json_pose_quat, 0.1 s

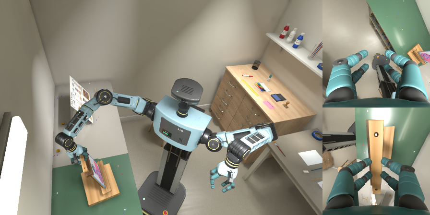R 487 -406 416, -22 15 -96, 80 -53 -27, 17, tips 18 -16 130, 19 17 131, -19 17 131, -19 -16 130. L 340 336 676, 31 0 -95, 26 -96 9, 36, tips 19 26 131, 19 -26 131, -19 -26 131, -19 26 131. Base. Camera 915 239 1589, -65 -29 -70, -50 86 12
{"right": {"position": [0.487, -0.406, 0.416], "rotation": [0.120, -0.873, -0.469, 0.062], "gripper": 0.017, "thumb": [0.018, -0.016, 0.130], "index": [0.019, 0.017, 0.131], "middle": [-0.019, 0.017, 0.131], "ring": [-0.019, -0.016, 0.130]}, "left": {"position": [0.340, 0.336, 0.676], "rotation": [0.023, 0.979, 0.134, 0.154], "gripper": 0.036, "thumb": [0.019, 0.026, 0.131], "index": [0.019, -0.026, 0.131], "middle": [-0.019, -0.026, 0.131], "ring": [-0.019, 0.026, 0.131]}, "base": [0.000, 0.000, 0.000]}

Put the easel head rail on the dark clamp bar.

{"right": {"position": [0.485, -0.405, 0.410], "gripper": 0.002, "thumb": [0.018, 0.010, 0.116], "index": [0.019, -0.022, 0.105], "middle": [-0.019, -0.022, 0.105], "ring": [-0.020, 0.022, 0.105]}, "left": {"index": [0.019, -0.027, 0.131], "middle": [-0.019, -0.026, 0.132]}}
